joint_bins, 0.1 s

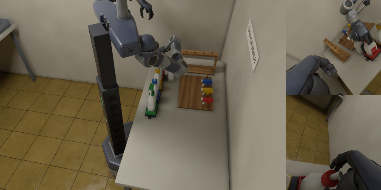R joints -12 53 -66 60 79 -69 -61, 367 192 197, 0 0 -100, -48 88 0, 47, tips 15 16 125, 24 77 125, 6 78 126, -10 40 66, -22 40 59. L joints 96 96 -89 75 130 -80 -73, 381 499 414, 0 1 -100, -65 76 0, 49, tips 15 -15 124, 23 -78 126, 6 -79 125, -10 -40 66, -22 -40 59. Torso joints 701. Base. Camera -326 -1173 1331, 26 66 -71, 92 -39 -3

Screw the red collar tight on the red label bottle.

128 128 128 128 128 128 128 125 128 128 128 128 128 128 128 128 128 128 128 128 128 128 128 128 128 128 128 128 128 128 130 128 128 128 128 128 128 128 128 128 128 128 128 128 128 128 128 128 128 128
